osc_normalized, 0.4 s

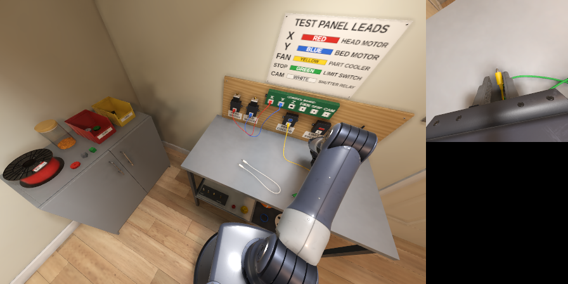R 526 -332 818, -27 -51 -82, -89 45 1, 26. Base. Camera 18 172 1537, 64 16 -75, 25 -97 0

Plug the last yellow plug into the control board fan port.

[0.000, -0.003, -0.001, 0.002, -0.011, -0.001, 1.00, 0.000, 0.000, 0.000]
